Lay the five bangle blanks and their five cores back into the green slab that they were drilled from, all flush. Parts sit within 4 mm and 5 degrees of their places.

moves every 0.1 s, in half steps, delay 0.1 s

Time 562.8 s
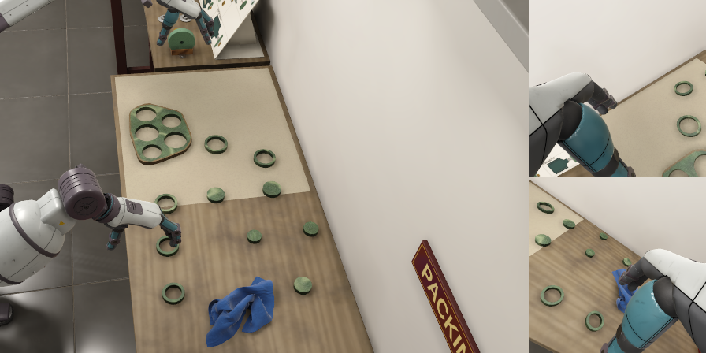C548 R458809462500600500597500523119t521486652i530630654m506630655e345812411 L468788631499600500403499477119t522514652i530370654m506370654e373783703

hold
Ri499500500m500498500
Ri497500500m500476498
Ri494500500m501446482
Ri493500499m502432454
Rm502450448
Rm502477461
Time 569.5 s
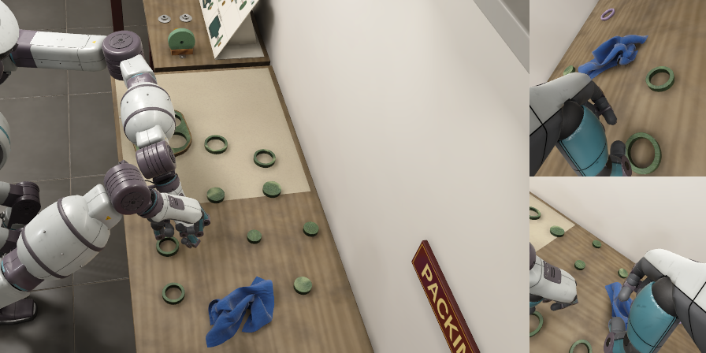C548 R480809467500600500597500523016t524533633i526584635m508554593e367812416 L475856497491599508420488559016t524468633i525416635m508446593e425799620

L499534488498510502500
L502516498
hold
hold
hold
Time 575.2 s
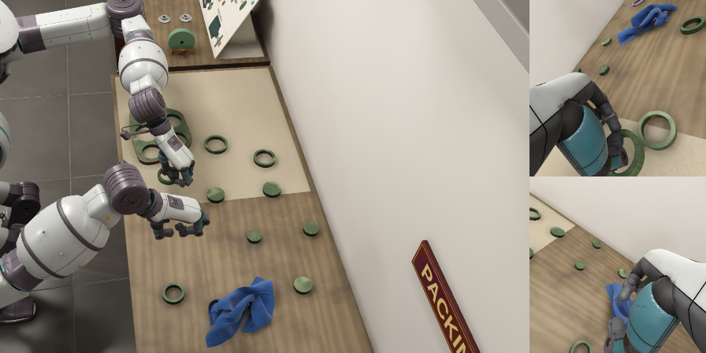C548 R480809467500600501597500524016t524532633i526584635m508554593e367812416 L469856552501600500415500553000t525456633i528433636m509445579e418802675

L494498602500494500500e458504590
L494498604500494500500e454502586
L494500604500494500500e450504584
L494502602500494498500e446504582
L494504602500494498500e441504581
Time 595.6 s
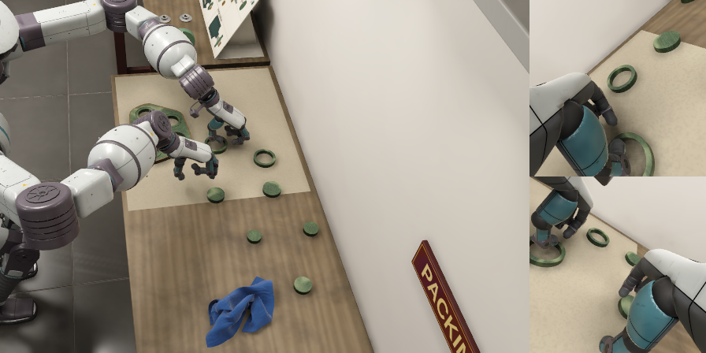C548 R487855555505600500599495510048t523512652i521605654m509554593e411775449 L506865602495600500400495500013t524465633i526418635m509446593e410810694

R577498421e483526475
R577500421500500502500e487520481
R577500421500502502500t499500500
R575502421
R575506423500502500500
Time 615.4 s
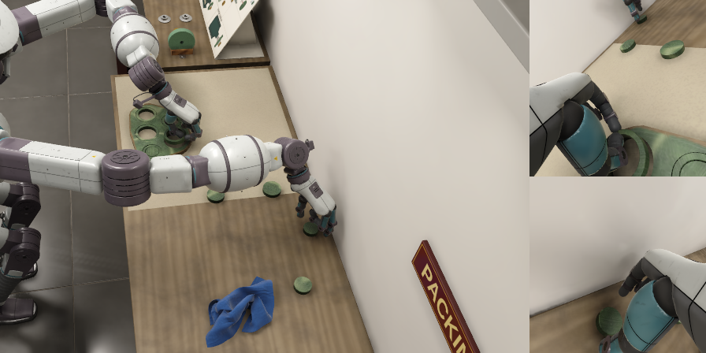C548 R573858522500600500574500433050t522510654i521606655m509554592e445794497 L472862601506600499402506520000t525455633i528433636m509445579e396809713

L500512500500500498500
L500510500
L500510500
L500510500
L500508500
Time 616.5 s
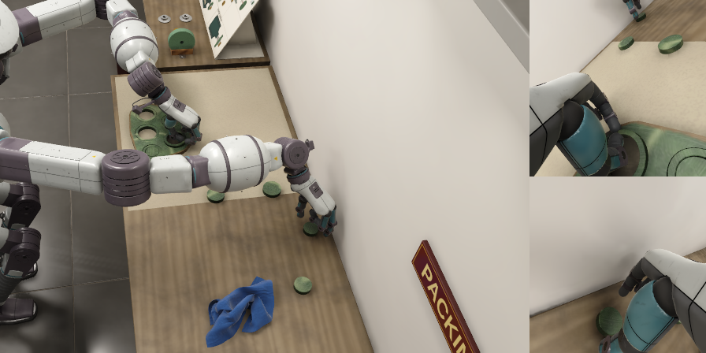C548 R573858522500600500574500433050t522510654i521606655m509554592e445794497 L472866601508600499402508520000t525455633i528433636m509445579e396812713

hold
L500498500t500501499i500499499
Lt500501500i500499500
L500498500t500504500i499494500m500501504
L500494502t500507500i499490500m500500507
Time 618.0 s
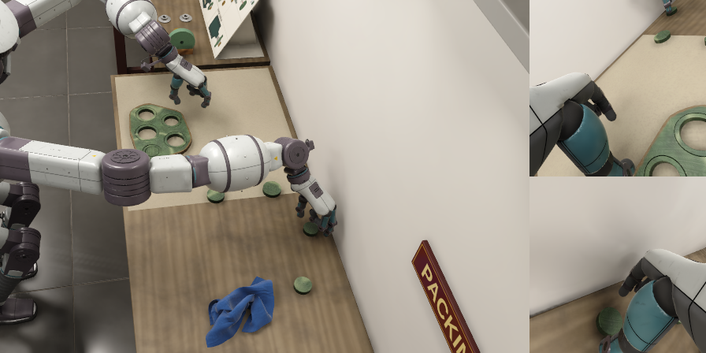C548 R573858522500600500574500433050t522510654i521606655m509554592e445794497 L474847634504600499401504515049t523491653i521395654m508446593e376803731

L508474602t501508501i500492501e447490534
L508478600502496504500t501504500i500494500
L508480592t499499500
L507482580500496502500
L505488562t498499500
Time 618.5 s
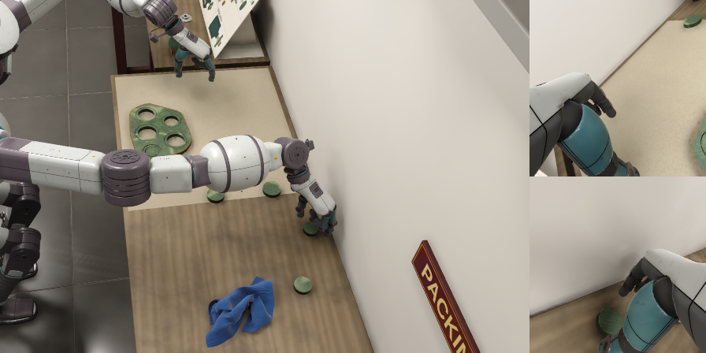C548 R573858522500600500574500433050t522510654i521606655m509554592e445794497 L476841658501600500401501512059t523497654i521388654m508446593e365803738

L504492544500498502500e482496509
L503496524e490492504
hold
hold
hold
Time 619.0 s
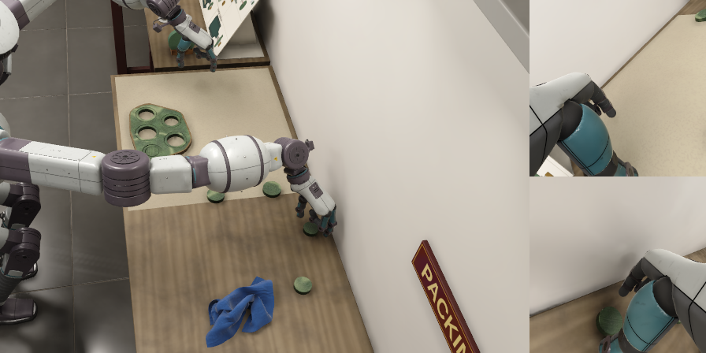C548 R573858522500600500574500433050t522510654i521606655m509554592e445794497 L476840666500600500401500511059t522496654i521388654m508446593e360802740

R498524502i500499500
R496546502t500503499i500495495
R498548500t500506493i501492489
R500530500t501510486i502490485
R500524498t502512484i503491485
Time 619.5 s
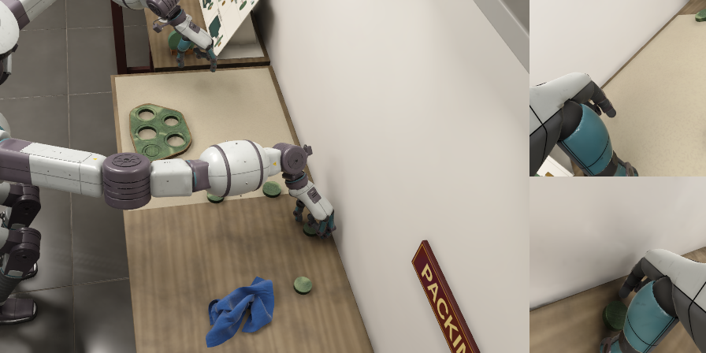C548 R573864523500600501575501433046t521510650i522598647m509554592e445796496 L476839666500600500401500511059t522496654i521388654m508446593e360802740

Ri502491491
Rt502507492i502491496
Rt501508496i501496499
Rt501510497i501497500
Rt499500501i500497498
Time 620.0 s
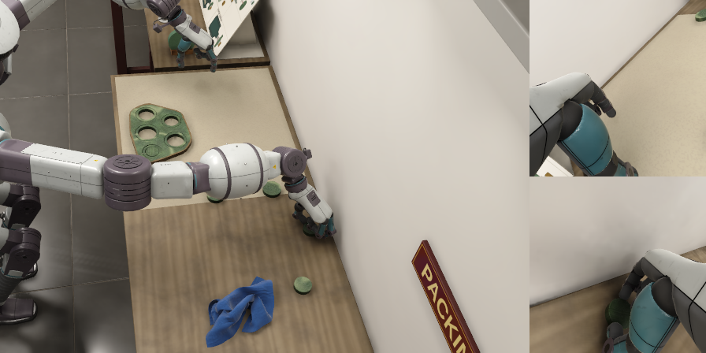C548 R573867522500600500574500433024t524526634i525587636m509554592e446798496 L476840666500600500401500511059t522496654i521388654m508446593e361802740

Rt500499502i501495498m500500498
Rt500498502i500495498m500500497
Rt501502497i501494499m500500497
Rt501505496i501494499m500500497
R500504502i501494499
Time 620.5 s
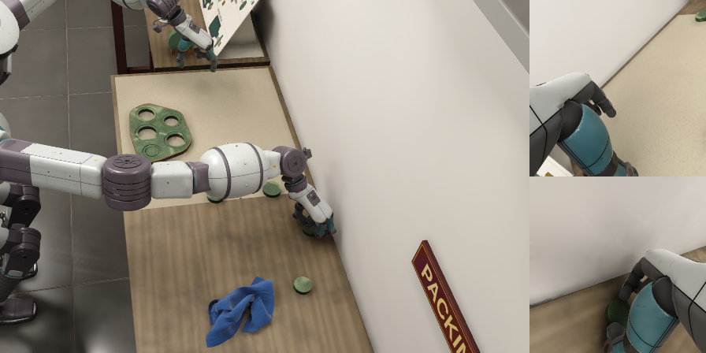C548 R573867522500600500574500433024t524525635i525585635m509554590e446798496 L476840666500600500401500511059t522496654i521388654m508446593e361802740

R500500502t500505498i501493499m500500498
R498492504500496500500t499505498i501492498m500500498
R492484508500492500500t499506498i501491497m500500498
R479474519500488500500i501490496m500500498
R463468532500484500500t500507497i502489496m500500498
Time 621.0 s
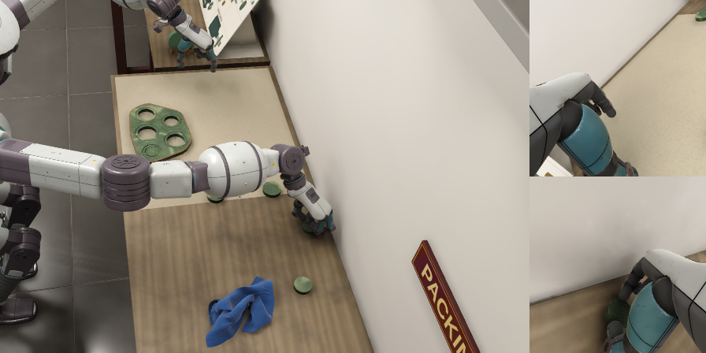C548 R571865524500600500577500436023t525527634i525586636m509554586e445796495 L477840666500600500401500511059t522496654i521388654m508446593e361802740

R446466548500480500500m500500497
R433472561502480500500t500508497m500501497
R427480569502478502500i502488495m500501497
R425484571500478502500t500509497i502487495e480484465
R425486571500478502500m500500498e483486471
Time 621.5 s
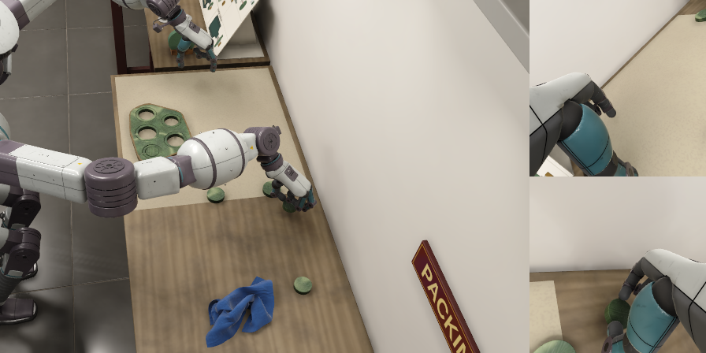C548 R552857540501600499589499454024t525527634i526586636m509555582e438787481 L476840666500600500401500511059t522496654i521388654m508446593e360802740

R425490571502478502500
R425492569502480502500t500510496m500500498
R425494571502480502500m500501498
R425496571502478502500
R425496571500478502500t500509497e494490494
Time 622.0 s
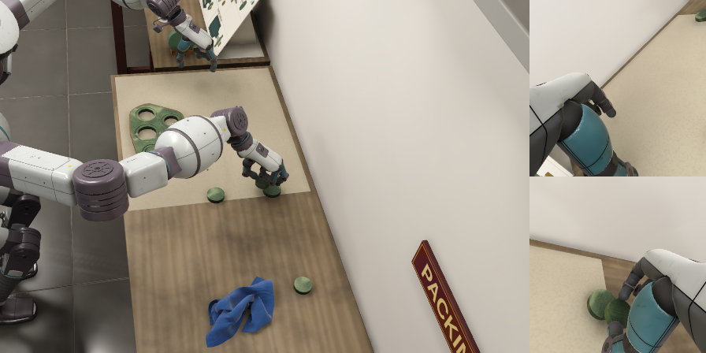C548 R534855557501600500596499470024t525527635i526586636m509556579e434783477 L476840666500600500401500511059t522496654i521388654m508446593e360802740

R423496571500478504500e498496498
R423498573502478504500
R425498571502478502500
R425498571500478502500
R425500571500478502500i501488495
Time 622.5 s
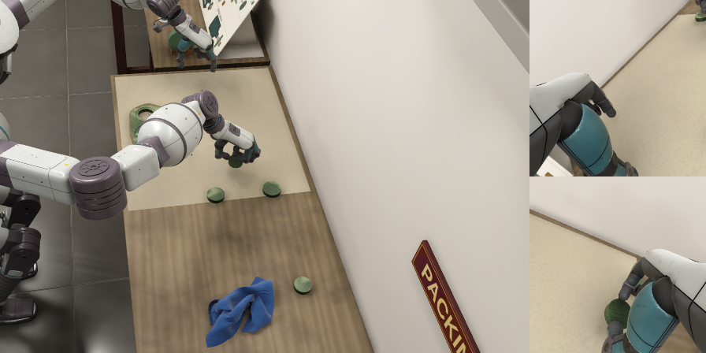C548 R512855576501600500600499491024t525526635i526585636m509556579e433780476 L476840666500600500401500511059t522496654i521388654m508446593e360802740

R425502571502478502500e507496516
R425502571502480502500e509498520
R425504571500480502500e511496524
R425504571500478500500
R425504569500478500500
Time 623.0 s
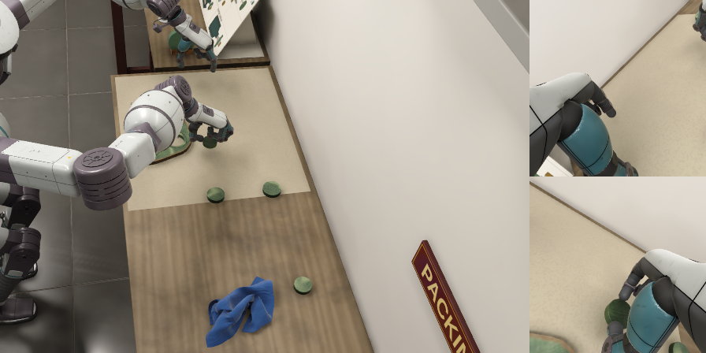C548 R491855596501600500599499511024t525526635i525585636m509556579e435778481 L477840666500600500401500511059t522496654i521388654m508446593e361802740

R425506569500478502500
R425508569502478502500e514496537
R425510571502478502500e516500539
R427510567500480502500e518504543
R436510559500482502500e520518535
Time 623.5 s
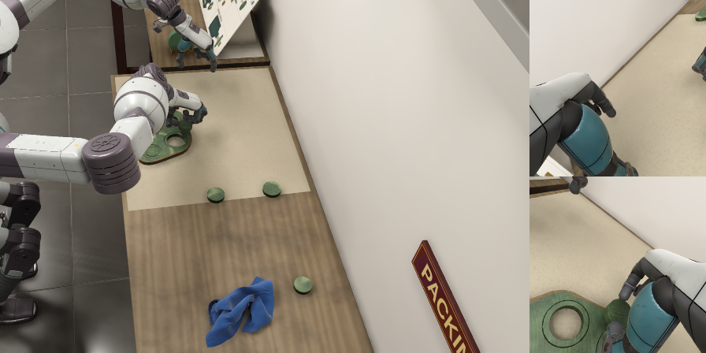C548 R470858615500600500595500531024t525526635i525585636m509556579e438776491 L476840666500600500401500511059t522496654i521388654m508446593e361802740

R448514548500482500500e527560519
R467516531502484500500e522570507
R481516517502488502500t499508497i502488495e512548501
R490508508e506526500
hold
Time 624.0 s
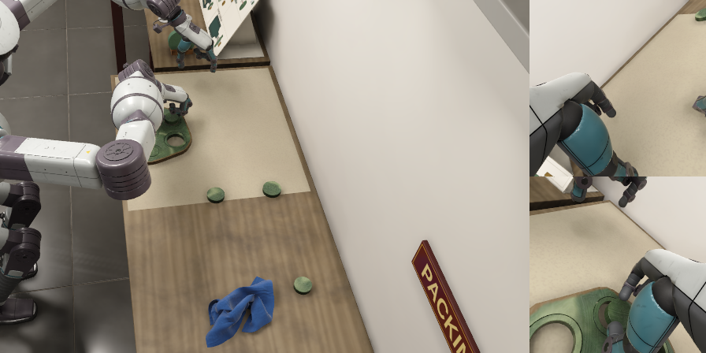C548 R460862624500600500590500544024t525526635i525585636m509556579e444787497 L477840666500600500401500511059t522496654i521388654m508446593e361803740

hold
hold
hold
hold
R500502500
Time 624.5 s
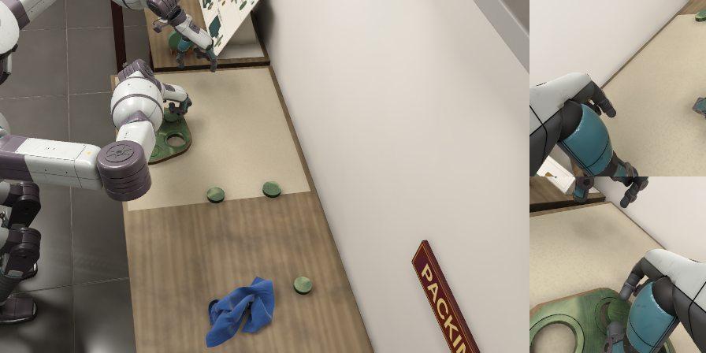C548 R460861624500600500590500544024t525526635i525585636m509556579e444788497 L477840666500600500401500511059t522496654i521388654m508446593e360802740

hold
hold
hold
R500502502e504516498
R502506506e506532504
R502508506e508540504
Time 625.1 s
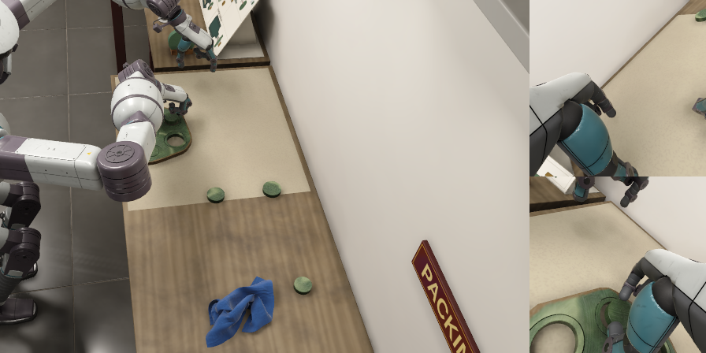C548 R459862624500600500590500544024t525526635i525585636m509556579e444790497 L476840666500600500401500511059t522496654i521388654m508446593e360802740

R502510506e508534502
R502508502e502518500
R498512500e502512500
R500502502e500502502
R498512498e502512498
